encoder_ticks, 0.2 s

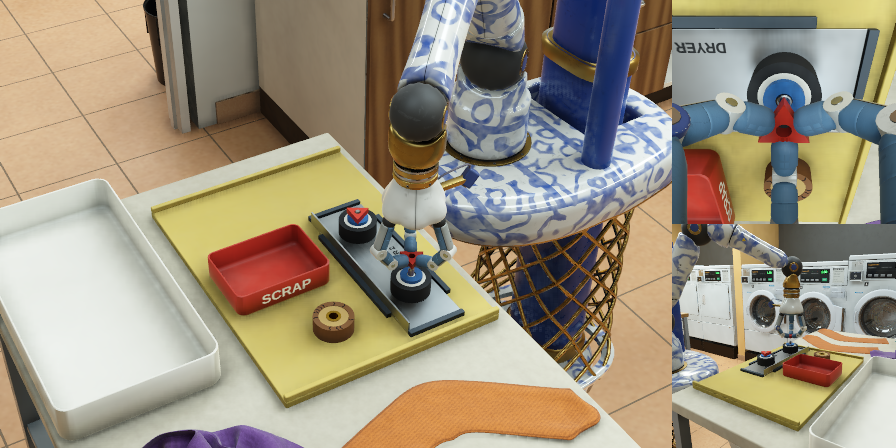R joints -34 23 4 94 -2 64 -18, 431 280 78, -1 -1 -100, 55 83 -2, 13, tips 0 -15 132, 13 8 132, -11 7 132. Torso joints 469. Camera 1166 1216 1107, -42 -65 -63, -84 55 0
1665,2309,2098,3121,2024,2773,1847,13,0,-15,132,13,8,132,-11,7,132,469

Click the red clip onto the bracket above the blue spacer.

1665,2322,2099,3140,2022,2740,1849,13,0,7,113,-15,-10,100,16,-9,100,469
